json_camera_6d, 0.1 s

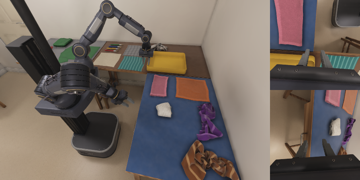R -35 95 878, 69 49 53, 73 -48 -49, 44. L 93 -227 1075, 4 69 72, -98 -13 18, 33. Base. Camera 1589, -5 -69 -72
{"right": {"position": [-0.035, 0.095, 0.878], "rotation": [-0.018, -0.722, 0.691, 0.728, -0.483, -0.486], "gripper": 0.044}, "left": {"position": [0.093, -0.227, 1.075], "rotation": [-0.218, 0.711, -0.668, -0.975, -0.129, 0.181], "gripper": 0.033}, "base": [0.000, 0.000, 0.000]}

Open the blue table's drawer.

{"right": {"position": [-0.040, 0.123, 0.880], "rotation": [-0.054, -0.723, 0.689, 0.631, -0.559, -0.538], "gripper": 0.044}, "left": {"position": [0.093, -0.227, 1.075], "rotation": [-0.218, 0.711, -0.668, -0.975, -0.128, 0.181], "gripper": 0.033}, "base": [0.000, 0.000, 0.000]}
